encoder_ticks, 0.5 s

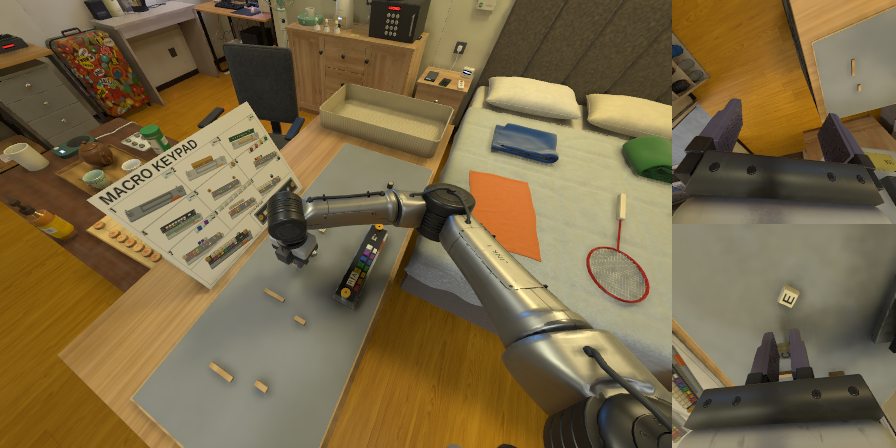R joints 73 28 -78 102 76 -96 130, 503 -84 51, 0 0 -100, -85 -53 0, 16. L joints 159 74 -129 117 118 -108 41, 351 408 338, 0 0 -100, 0 -100 0, 94. Torso joints 281. Base. Head -30 54. Camera 223 -36 570, 51 -29 -81, -50 -87 0
2880,2366,1157,3208,2915,950,3523,16,3853,2894,584,3383,3385,822,2519,94,281,0,0,2048,1710,2666

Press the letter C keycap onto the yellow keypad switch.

2894,2498,1186,3377,2971,921,3561,0,3853,2894,584,3382,3385,822,2518,94,281,0,0,2048,1712,2665
